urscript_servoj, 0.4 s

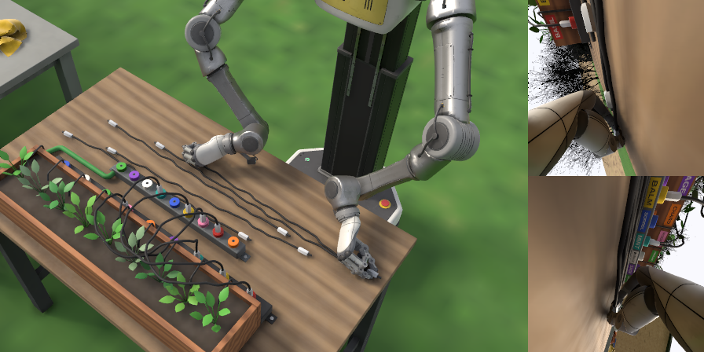R joints 49 24 -110 79 17 -108 80, 536 -267 12, -11 -89 -43, 99 -11 -3, 0, tips 17 40 133, 18 64 135, 7 47 75, -11 44 67. L joints 46 40 -111 82 4 -94 78, 552 405 11, -2 90 -44, -100 -1 3, 0, tips 17 -41 133, 17 -66 135, 7 -47 76, -11 -44 68. Torso joints 866. Base. Camera 1364 639 1340, -52 -38 -77, -61 79 2
servoj([0.8542, 0.4113, -1.9207, 1.3717, 0.3032, -1.8875, 1.4037]) # right
rq_move(255) # right
set_thumb([0.017, 0.040, 0.133]) # right
set_index([0.018, 0.064, 0.135]) # right
set_middle([0.007, 0.047, 0.075]) # right
set_ring([-0.011, 0.044, 0.067]) # right
servoj([0.8043, 0.7013, -1.9357, 1.4384, 0.0772, -1.6425, 1.3643]) # left
rq_move(255) # left
set_thumb([0.017, -0.041, 0.133]) # left
set_index([0.017, -0.066, 0.135]) # left
set_middle([0.007, -0.047, 0.076]) # left
set_ring([-0.011, -0.044, 0.068]) # left
set_torso([0.866])
set_base([0.000, 0.000, 0.0000])

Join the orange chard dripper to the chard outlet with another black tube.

servoj([0.8991, 0.4552, -1.8999, 1.5117, 0.3300, -1.9656, 1.4005]) # right
set_thumb([0.018, 0.061, 0.125]) # right
set_index([0.021, 0.041, 0.126]) # right
set_middle([0.007, 0.047, 0.071]) # right
set_ring([-0.011, 0.045, 0.062]) # right
servoj([0.8395, 0.7537, -1.9122, 1.5779, 0.0868, -1.7193, 1.3309]) # left
set_thumb([0.018, -0.056, 0.128]) # left
set_index([0.020, -0.046, 0.128]) # left
set_middle([0.007, -0.047, 0.072]) # left
set_ring([-0.011, -0.044, 0.063]) # left
set_base([0.000, 0.000, -0.0001])
